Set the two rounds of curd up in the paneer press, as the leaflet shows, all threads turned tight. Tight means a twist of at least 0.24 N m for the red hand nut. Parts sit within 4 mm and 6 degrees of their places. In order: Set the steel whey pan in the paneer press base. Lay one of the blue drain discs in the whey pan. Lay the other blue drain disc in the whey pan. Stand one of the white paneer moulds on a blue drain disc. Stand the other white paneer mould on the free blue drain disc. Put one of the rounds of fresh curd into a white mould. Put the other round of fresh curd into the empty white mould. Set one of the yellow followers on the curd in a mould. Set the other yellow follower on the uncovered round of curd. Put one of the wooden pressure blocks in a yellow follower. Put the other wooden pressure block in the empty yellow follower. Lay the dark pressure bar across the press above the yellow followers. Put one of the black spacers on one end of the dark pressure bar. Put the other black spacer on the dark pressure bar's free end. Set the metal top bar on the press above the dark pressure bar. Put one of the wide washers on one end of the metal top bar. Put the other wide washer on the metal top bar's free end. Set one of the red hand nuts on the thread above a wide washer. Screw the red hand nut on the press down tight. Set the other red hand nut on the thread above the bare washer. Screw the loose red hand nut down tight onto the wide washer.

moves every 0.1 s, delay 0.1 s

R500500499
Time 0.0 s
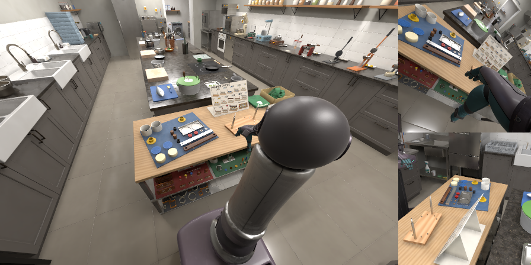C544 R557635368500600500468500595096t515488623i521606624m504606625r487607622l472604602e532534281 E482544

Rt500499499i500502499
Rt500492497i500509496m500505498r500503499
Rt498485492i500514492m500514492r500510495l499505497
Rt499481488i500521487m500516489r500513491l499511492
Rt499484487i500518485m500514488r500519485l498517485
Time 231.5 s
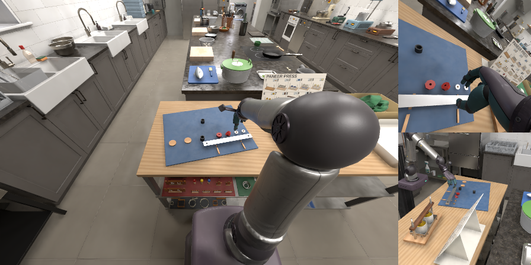C548 R546632380501600500524500597039t515520624i524574626m506574625r490540566l479539560e536533278 E500548

R430519498501507500500
R430520498501507500500
R432521498501506500500
R437525498500506500500
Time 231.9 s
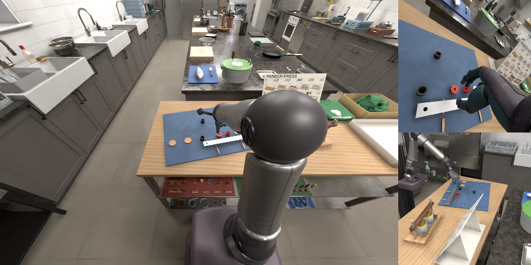C548 R524639379501600500531499595039t515520624i524574626m506574625r490540566l479539560e525535281 E500548

R446527498500505500500
R462526499500504500500
R477522499
R491514499
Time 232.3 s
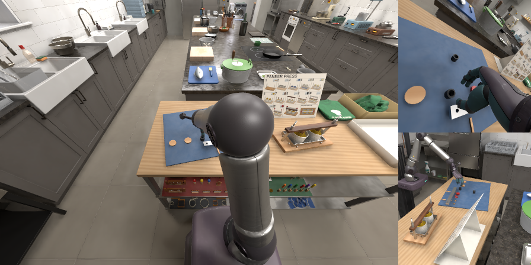C548 R507646379501600500536499593039t515520624i524574626m506574625r490540566l479539560e513539286 E500548

hold
hold
R500500499
hold
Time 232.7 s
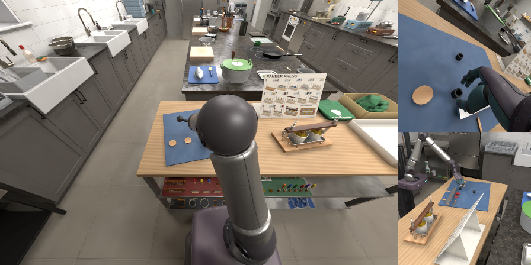C548 R503651379501600500537499593039t515520624i524574626m506574625r490540566l479539560e510540287 E500548

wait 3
R502499499
hold
hold
R503503500500500501500
R503507500
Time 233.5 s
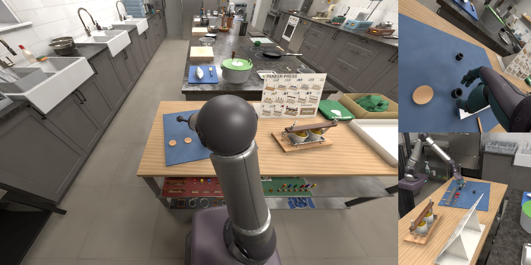C548 R503651379501600500537499593039t515520624i524574626m506574625r490540566l479539560e510540287 E500548

R503514501
R503518501500501501500t500505500i500494500m500495500
R502518500
R502514499i500494500m500495500
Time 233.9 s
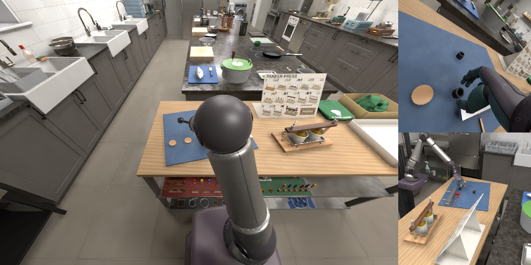C548 R503654380500600500537500593036t515521624i524572626m506573625r490540566l479539560e508542290 E500548

R501509499t500503500i500494500m500495500
R501504499t500503500i500494500m500495500
Rt500503500i500494500m500495500
Rt500499500i500499499m500495500
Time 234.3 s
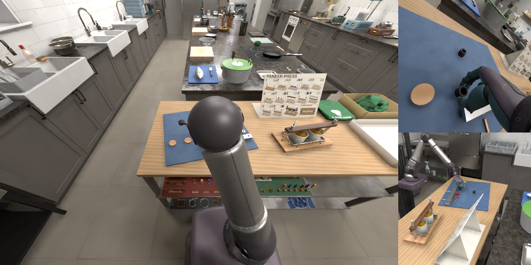C548 R504658380500600500538500593024t515526624i524565626m506566625r490540566l479539560e506544291 E500548

Rm500495500
Rt500506499i499496499m500499499r500500499
Rt501515497i499492499m500497498r500500497l500500498
Rl501500497
